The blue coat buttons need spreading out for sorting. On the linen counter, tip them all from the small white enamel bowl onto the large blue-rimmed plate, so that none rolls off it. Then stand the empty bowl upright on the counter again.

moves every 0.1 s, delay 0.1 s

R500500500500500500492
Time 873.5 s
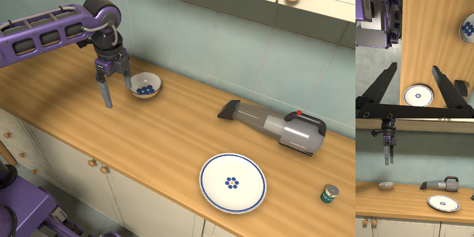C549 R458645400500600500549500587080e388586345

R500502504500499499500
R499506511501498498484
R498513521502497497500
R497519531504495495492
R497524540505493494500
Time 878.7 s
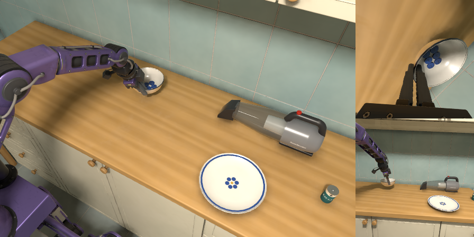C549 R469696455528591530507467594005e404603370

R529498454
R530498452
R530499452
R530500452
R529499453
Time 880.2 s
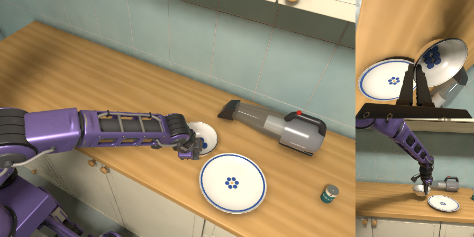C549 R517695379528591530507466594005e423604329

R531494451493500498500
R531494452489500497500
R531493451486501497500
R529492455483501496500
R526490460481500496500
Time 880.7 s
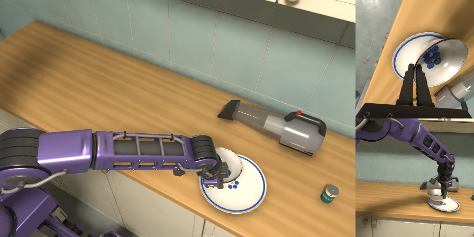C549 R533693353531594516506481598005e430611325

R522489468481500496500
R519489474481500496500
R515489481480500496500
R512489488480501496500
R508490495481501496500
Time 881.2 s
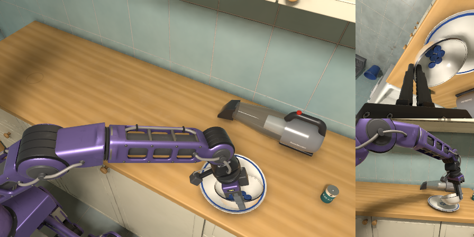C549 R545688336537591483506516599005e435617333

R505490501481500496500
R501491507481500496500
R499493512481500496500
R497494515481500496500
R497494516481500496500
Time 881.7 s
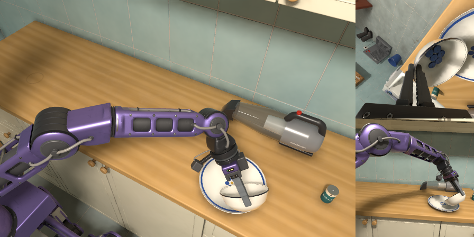C549 R547683337543576452509549587005e434621348

R497495517480500496500
R497496518481500496500
R496497519481500496500
R496497518481500496500
R496497519481500497500
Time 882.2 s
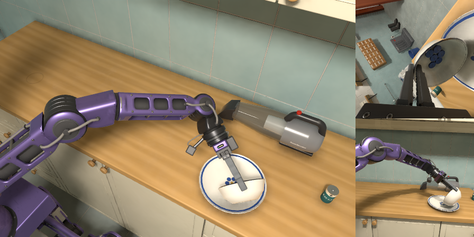C549 R545681346548551429513576564005e433629365

R497497518483501497500
R497497516486501497500
R497498513488500497500
R498498510489500498500
R499498508491500499500
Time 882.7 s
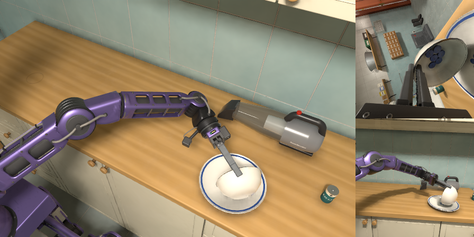C549 R543679355550526417518590539005e432641376

R499498506492500499500
R498498505493500498500
R499499505493500498500
R499499504493500499500
R499498504492500499500
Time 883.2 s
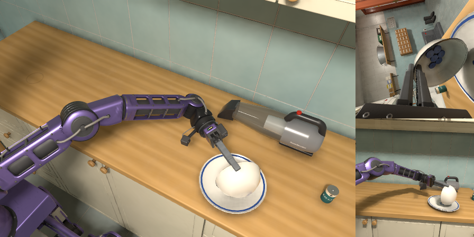C549 R543679358550512414520595525005e433649379

R499498504492500498500
R499499506491500498500
R499499507491500498500
R499499507492500498500
R499499505494500499500
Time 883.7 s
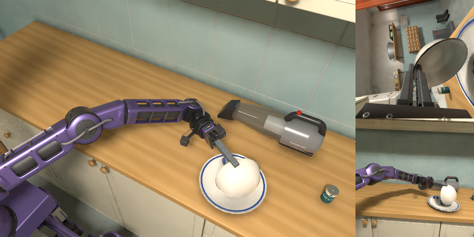C549 R542678361550498414523597511005e433656381

R499499503
hold
R500500500499500500500
hold
hold
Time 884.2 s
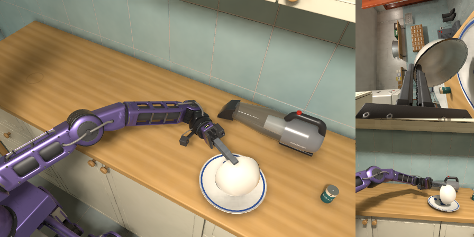C549 R542678363550492414524597505005e433659382

hold
hold
R501496495504500500500
R502493491509500501500
R501490487513500502500
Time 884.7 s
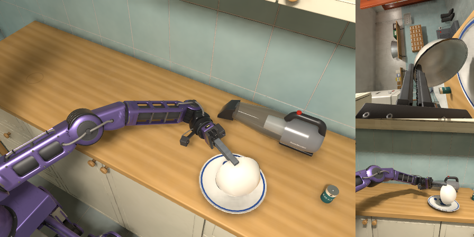C549 R542677361550496414523597509005e433658382

R501490485516500503500
R499492487518500504500
R497496492519500504500
R494499497519500503500
R492501501519500503500
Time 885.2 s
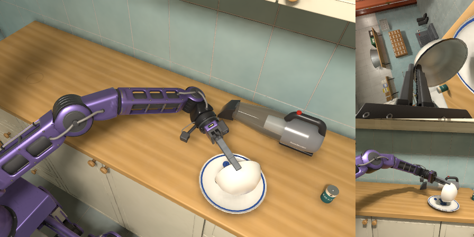C549 R542673355550526417518590539005e431639376

R489502506518500504500
R487502510518500504500
R484503516518500503500
R481503521519500503500
R479503525519500504500
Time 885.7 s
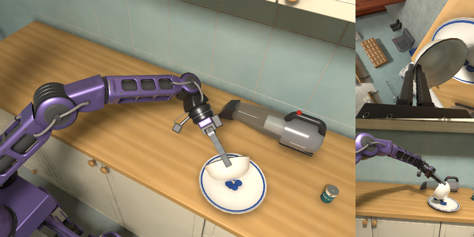C549 R535675361547555431512573567005e426624370

R478504527519500504500
R478505529518500503500
R478507530518500503500
R478512531519500504500
R477516532519500504500
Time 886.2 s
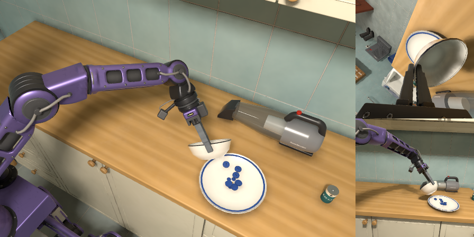C549 R523678376543578455508546588005e419612365

R477517534519500504500
R477517535518500504500
R477518535518500504500
R476517536519500503500
R477517535519500503500
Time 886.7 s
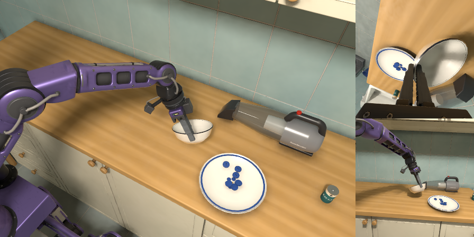C549 R511688395537592485506514599005e415606361

R480516533519500504500
R483518529519499504500
R485519526519499504500
R488520520516500503500
R491521516514500503500
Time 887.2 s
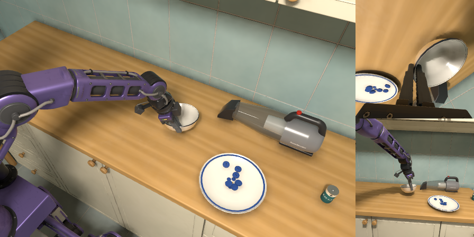C549 R501697411531594517506480598005e414602355

R494519511511500502500
R497517507507500501500
R498513504
R499510501
R500507500501500500500
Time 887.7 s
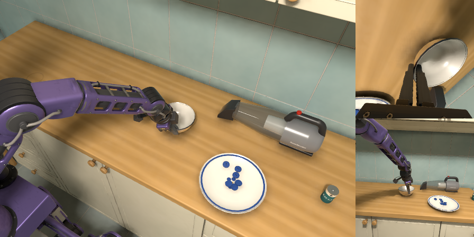C549 R498706416529591529507467594005e418604351

R500504500
R500503499
hold
hold
R500502500499500500527
hold
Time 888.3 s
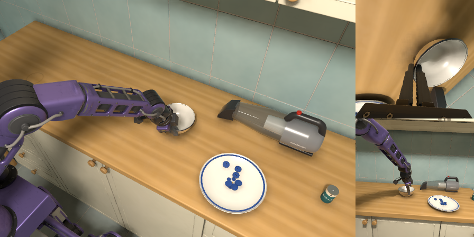C549 R498708416529591531507466594005e419605351

hold
hold
R499497498
R497491496
R493482494
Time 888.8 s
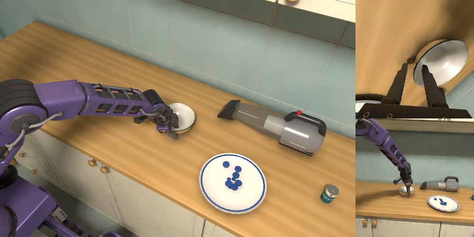C549 R498708415529591530507467594032e419604351

R489473490
R485465486500500501540
R481461484500500501540
R479461483500500500540
R476463482500500500531
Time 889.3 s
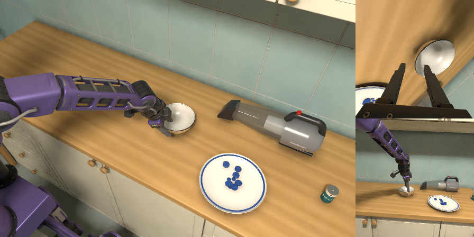C549 R492693409528591530508467594049e409595345

R478470483
R483478487
R490488492
R496495497
R499499500
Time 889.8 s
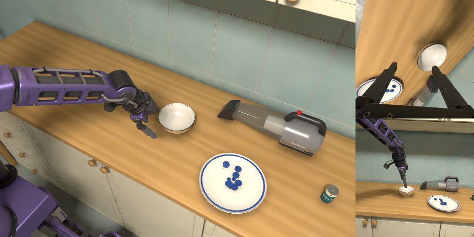C549 R482678402529591530507466594080e395587338

hold
hold
hold
hold
hold
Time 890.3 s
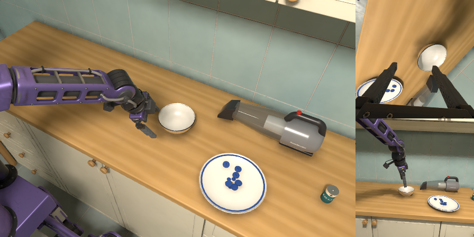C549 R482678402528591530508467594080e395587338

hold
hold
hold
